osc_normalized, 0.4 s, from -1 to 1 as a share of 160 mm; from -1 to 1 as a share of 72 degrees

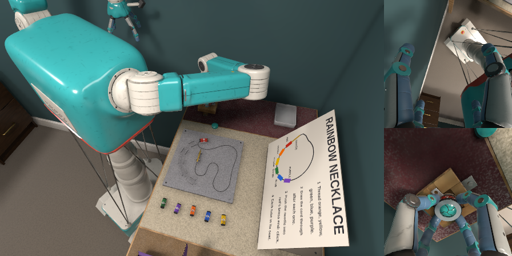R 413 -202 42, 0 0 -100, -53 85 0, 38, tips 0 -26 123, 26 0 122, 0 26 123, -25 0 123. L 269 112 343, 0 0 -100, 0 -100 0, 126, tips 0 73 123, 73 0 123, 0 -73 123, -73 0 123. Base. Camera -220 -668 841, 45 41 -79, 64 -76 -3

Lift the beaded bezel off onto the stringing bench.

[-0.004, 0.001, 0.002, -0.001, -0.003, 0.553, 0.64, 0.000, 0.016, -0.013, -0.024, 0.000, -0.019, 0.000, -0.020, -0.018, 0.023, 0.000, -0.020, 0.000, 0.000, 0.000, 0.000, 0.000, 0.000, -1.00, 0.000, 0.000, 0.000, 0.000, 0.000, 0.000, 0.000, 0.000, 0.000, 0.000, 0.000, 0.000, 0.000, 0.000, 0.000]
